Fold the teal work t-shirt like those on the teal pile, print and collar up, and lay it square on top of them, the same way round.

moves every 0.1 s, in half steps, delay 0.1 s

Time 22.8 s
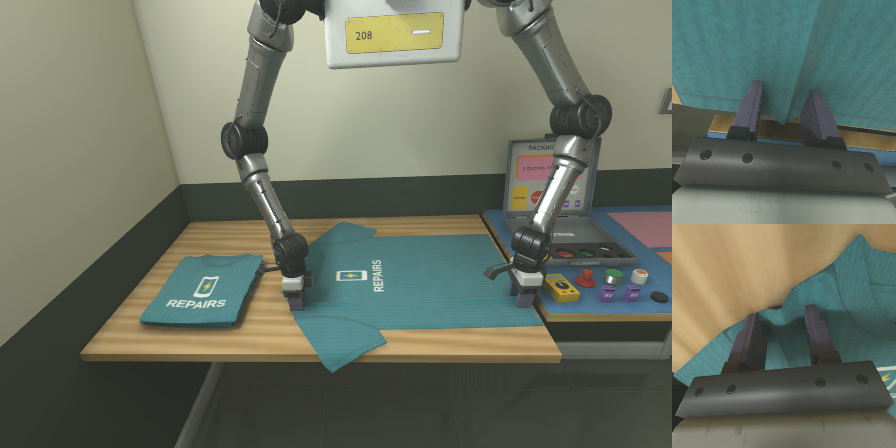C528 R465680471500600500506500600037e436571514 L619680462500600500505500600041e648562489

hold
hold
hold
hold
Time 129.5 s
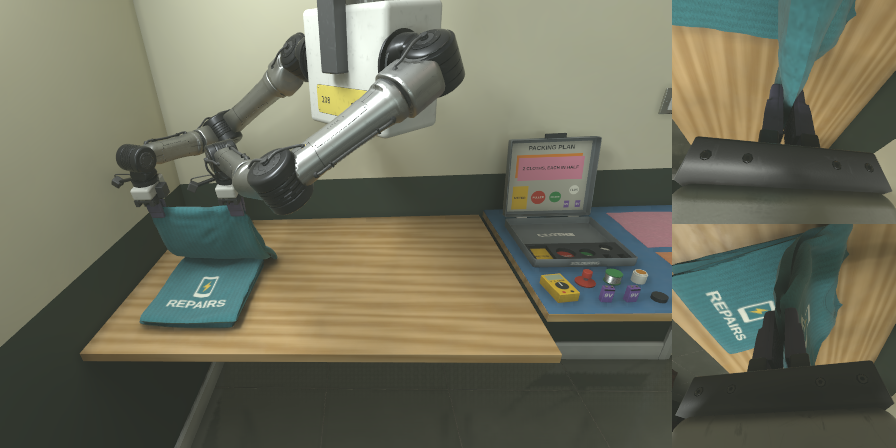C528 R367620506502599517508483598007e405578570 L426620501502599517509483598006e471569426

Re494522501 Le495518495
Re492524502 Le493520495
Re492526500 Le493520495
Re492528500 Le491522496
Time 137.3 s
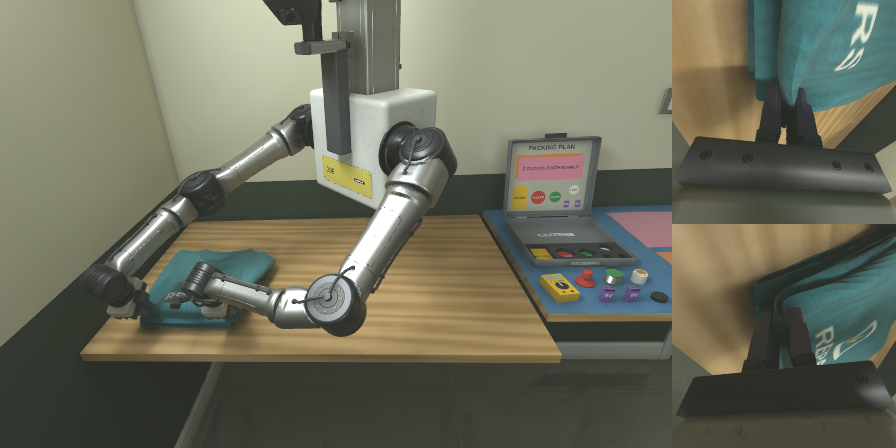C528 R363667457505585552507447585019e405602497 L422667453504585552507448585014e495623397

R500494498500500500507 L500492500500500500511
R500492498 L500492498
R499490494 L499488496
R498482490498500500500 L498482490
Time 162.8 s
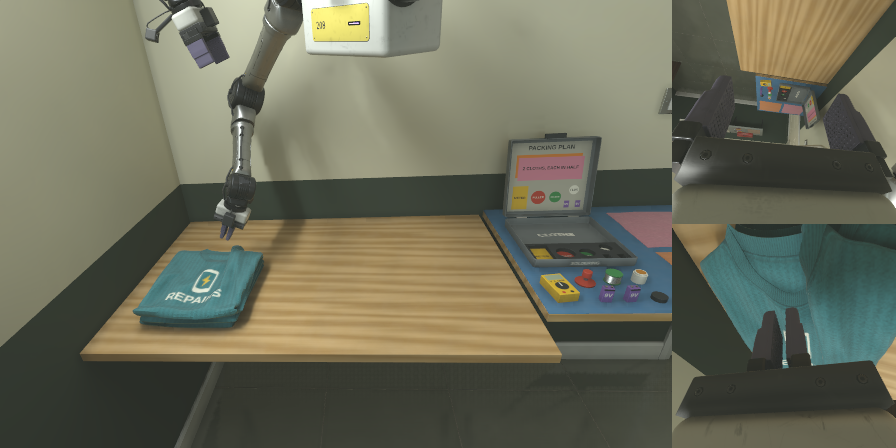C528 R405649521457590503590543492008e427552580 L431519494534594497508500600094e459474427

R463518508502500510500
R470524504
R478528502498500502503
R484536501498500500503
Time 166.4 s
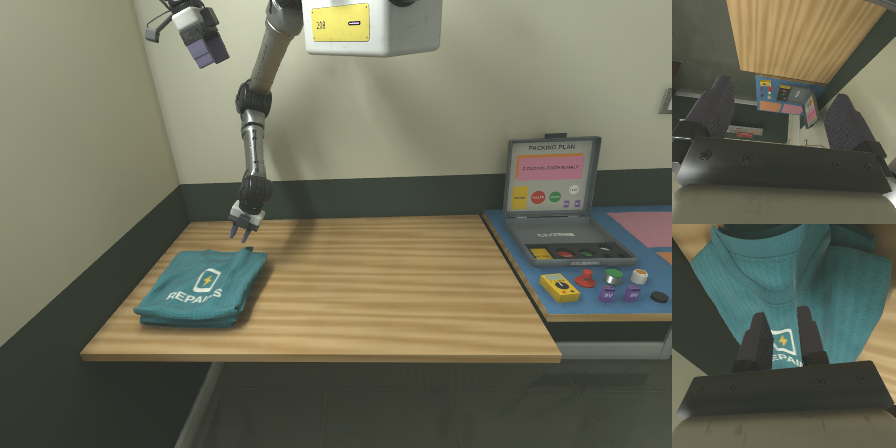C528 R417649519454589504588546492033e433556580 L431519494534594497508500600094e459474427

R544480487500500498500
R550486486500500498518
R565490479
R577488476500500498524
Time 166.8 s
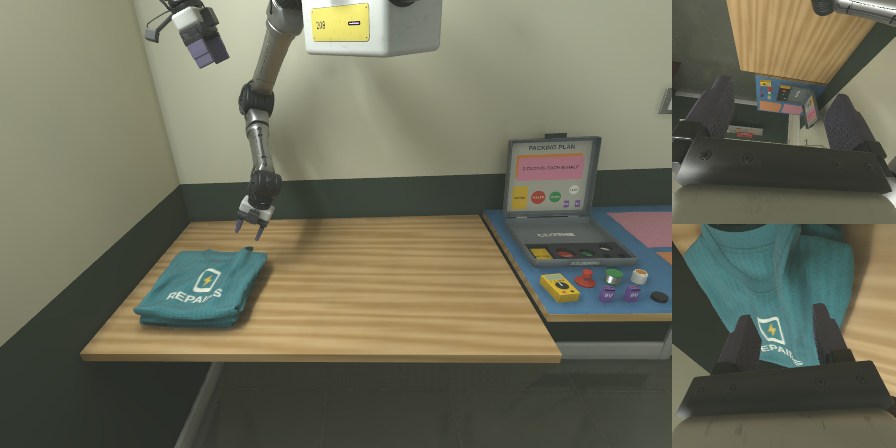C528 R426645516455589504589545492059e435557581 L431519494534594497508500600094e459474427

R583486475e529522484
R581486475500500498518
R571488477
R558490484
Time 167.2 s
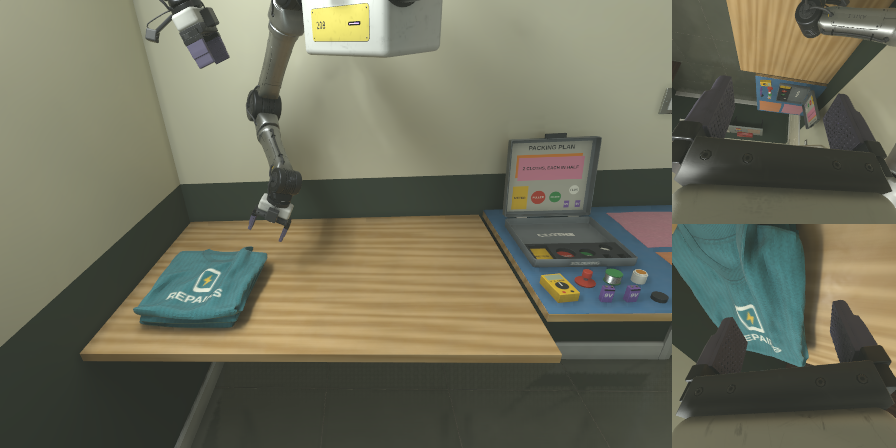C528 R442642511456590503590544492092e441561578 L431519494534594497508500600094e459474427

R533494489
hold
R500500500
hold
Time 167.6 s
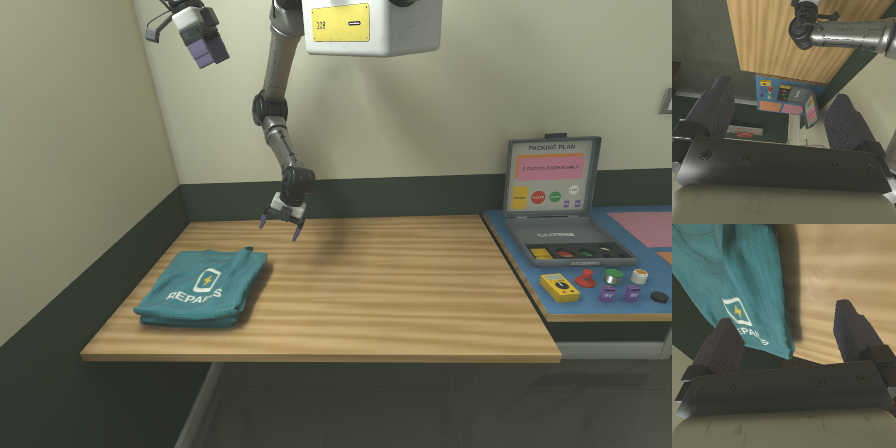C528 R450641509456590503590544492094e445564576 L431519494534594497508500600094e459474427

R498502502500500500482
R489504506500504500500
R478508515500510500465
R469512520500514502500
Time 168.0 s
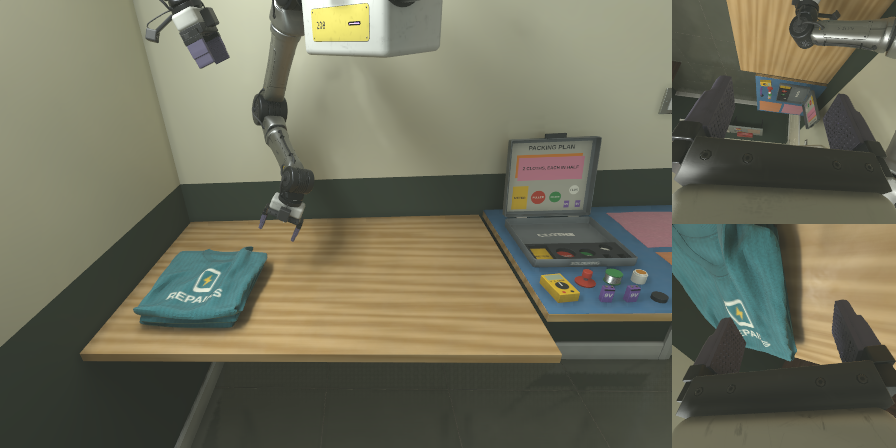C528 R449641510456590504589544491087e445564577 L431519494534594497508500600094e459474427

R464514524500516502460
R459516527500518502468
R453516530500522502460
R451518532502522502468e487492507
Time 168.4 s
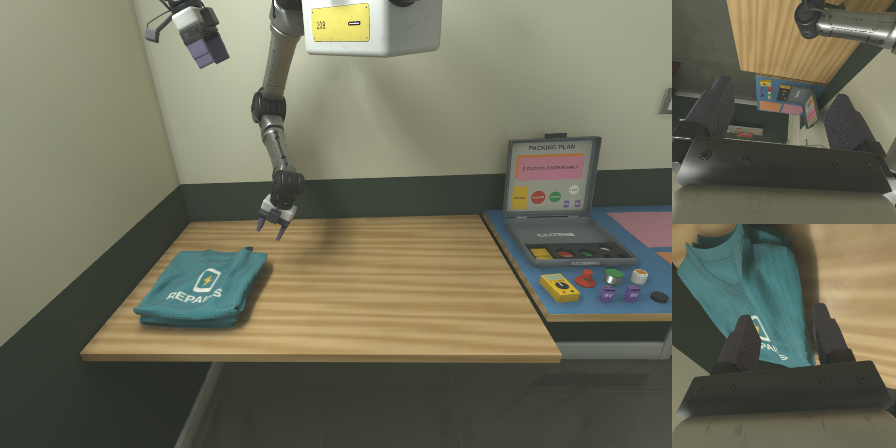C528 R441645515456589510587545480051e444563579 L431519494534594497508500600094e459474427

R451518530500522502462e487492505
R451518530500522502500e489494504
R453516532500522502500
R457516529500520502500
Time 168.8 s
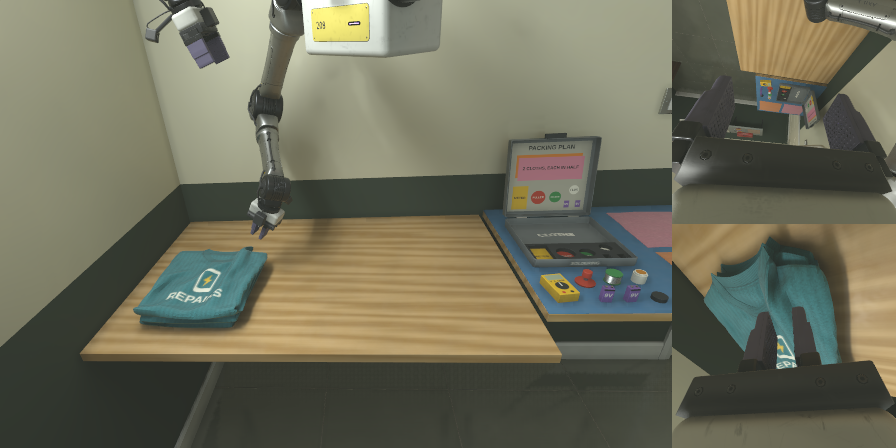C528 R431648521457589517582546467015e442561580 L431519494534594497508500600094e459474427

R460514526501518504500
R468512523500516502500
R475510517500512502500
R484506509
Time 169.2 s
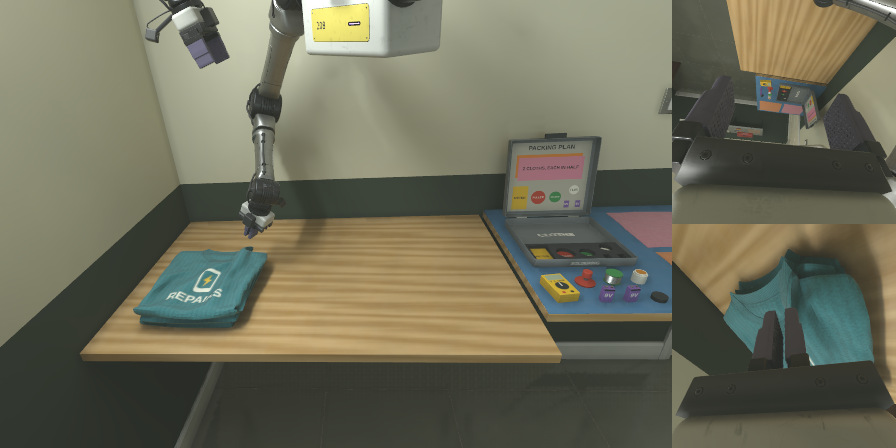C528 R424651527458588523577547457007e441560581 L431519494534594497508500600094e459474427

R495502503500502500500
hold
R500500500
R500502498
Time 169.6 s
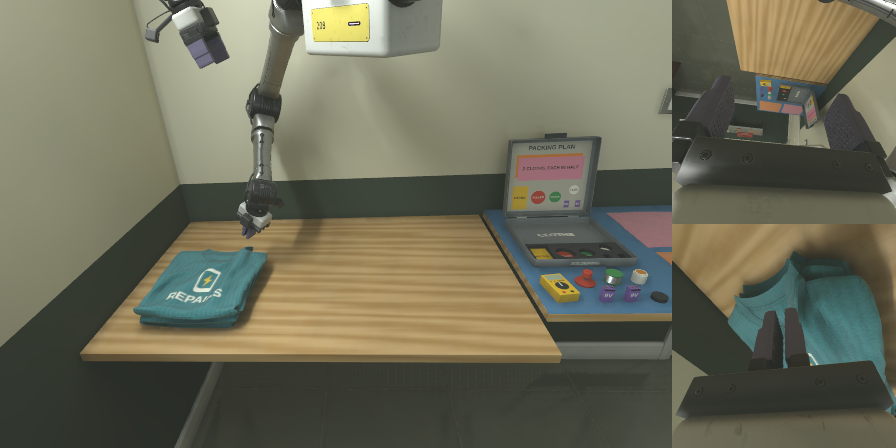C528 R422652528459588524576548455007e441560581 L431519494534594497508500600094e459474426

R493518497
R487534498
R485544497
R485542497
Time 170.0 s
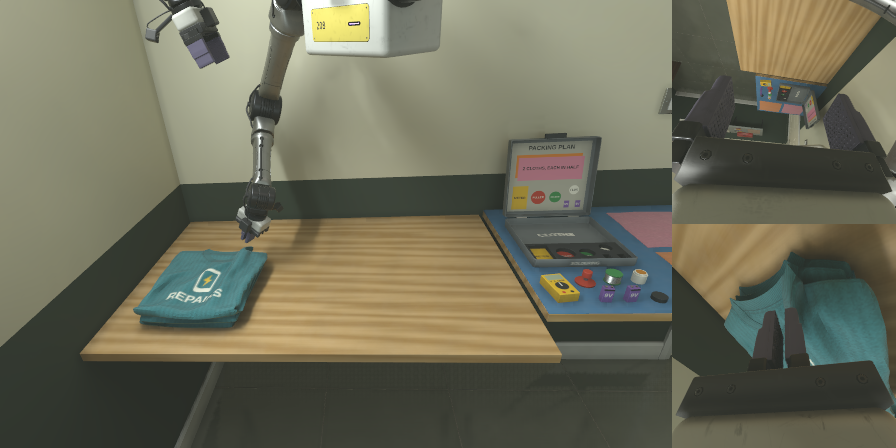C528 R421656527459588524576548455007e441561578 L431519494534594497508500600094e459474427

R489534496
R490524500
R490522502
R488526502
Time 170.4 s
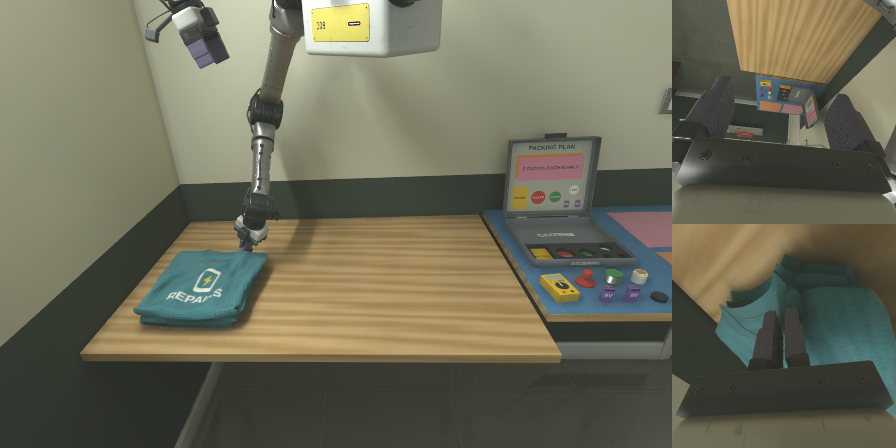C528 R418663527459588524576548455007e443564573 L431519494534594497508500600094e459474427

R492524500500500500497
R494520501
R496512503
R498504500500500500505
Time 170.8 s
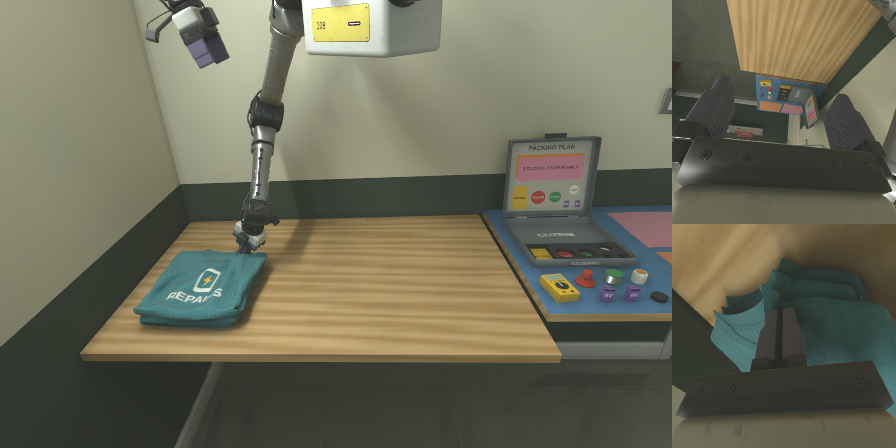C528 R416668527459588524576548456002e443565570 L431519494534594497508500600094e459474427

hold
hold
hold
hold
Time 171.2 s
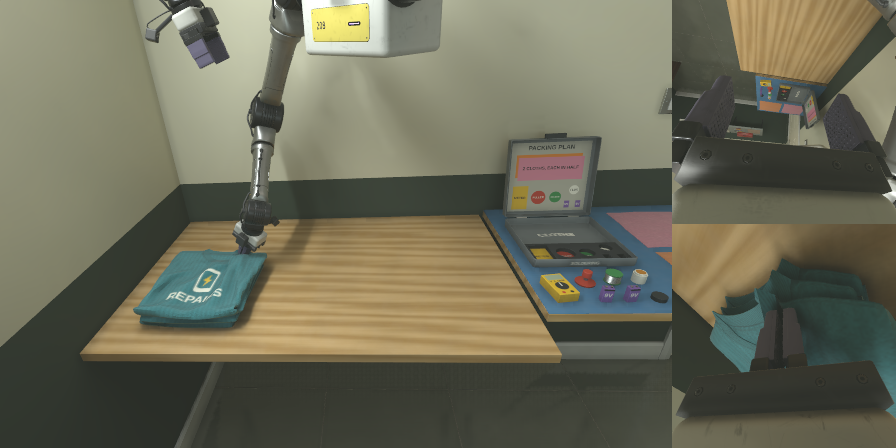C528 R416668527459588524576548455007e443565569 L431519494534594497508500600094e459474427

R500500500500500500497
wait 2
R500488500500500500509
R500474500e485488517
R500460500
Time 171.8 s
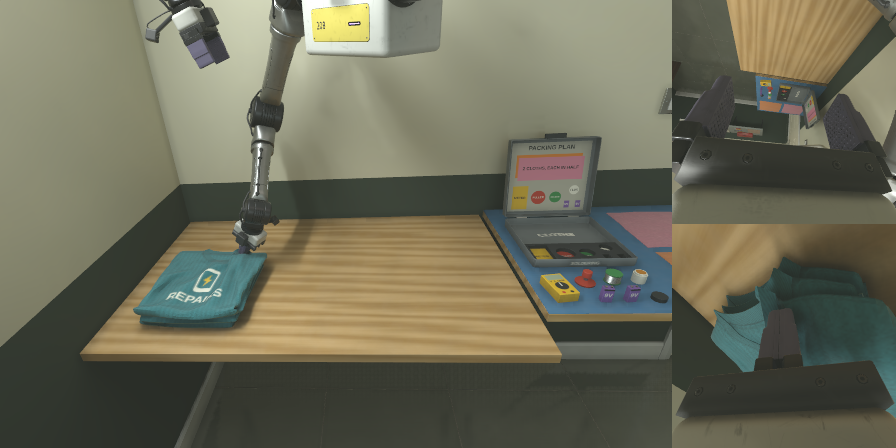C528 R416666527459588524576548455000e443565570 L431519494534594497508500600094e459474427

R500454500
R502458500
R504464499500500500515
R518462490
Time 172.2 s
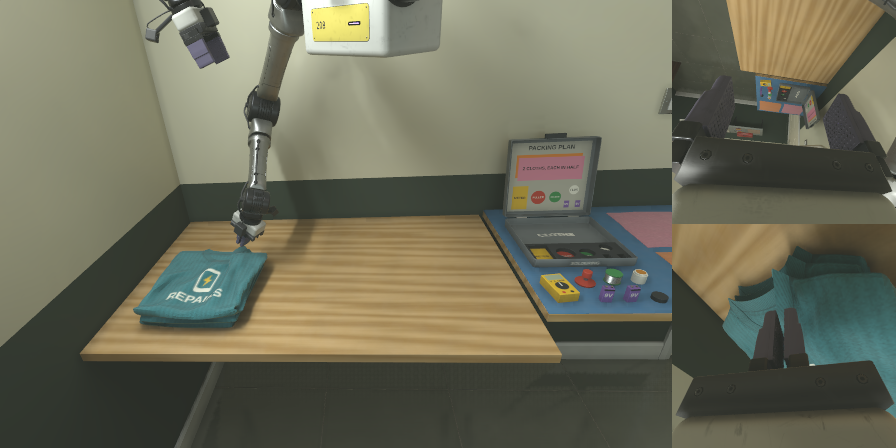C528 R417658527459588524576548455010e440562576 L431519494534594497508500600094e459474426

R537456482500500500520
R548452476
R548454476500500500514
R547464480
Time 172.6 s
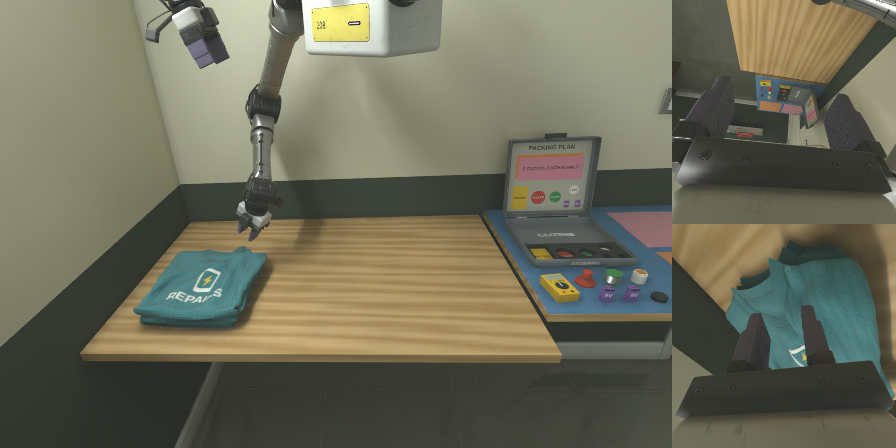C528 R424648523459588524576548455039e440561579 L431519494534594497508500600094e459474426

R550476486500502498514
R556478486
R564476485500500498519e516508499
R574472483499500496500
